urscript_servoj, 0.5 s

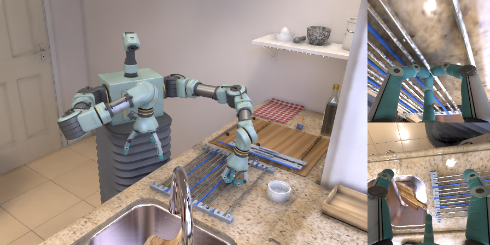R joints 96 28 -70 110 -130 140 134, 428 -108 439, -1 0 -100, 22 97 0, 142, tips 0 -82 147, 71 41 147, -71 41 147. L joints 97 29 -112 68 -96 95 30, 579 216 268, -15 -10 -98, 89 41 -18, 3, tips 0 15 132, 6 -4 132, -6 -4 132. Torso joints 370. Base. Camera 1557 -613 1128, -78 47 -42, 50 86 2
servoj([1.6797, 0.4961, -1.2271, 1.9251, -2.2745, 2.4446, 2.3389]) # right
rq_move(0) # right
set_thumb([0.000, -0.082, 0.147]) # right
set_index([0.071, 0.041, 0.147]) # right
set_middle([-0.071, 0.041, 0.147]) # right
servoj([1.7012, 0.5133, -1.9557, 1.1814, -1.6703, 1.6585, 0.5154]) # left
rq_move(249) # left
set_thumb([0.000, 0.015, 0.132]) # left
set_index([0.006, -0.004, 0.132]) # left
set_middle([-0.006, -0.004, 0.132]) # left
set_torso([0.370])
set_base([0.000, 0.000, 0.0000])

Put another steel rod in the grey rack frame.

servoj([1.6934, 0.5044, -1.9660, 1.1699, -1.6764, 1.6616, 0.5127]) # left
rq_move(255) # left
set_thumb([0.000, 0.011, 0.129]) # left
set_index([-0.001, 0.000, 0.127]) # left
set_middle([0.000, 0.001, 0.127]) # left
set_base([0.000, 0.000, -0.0003])
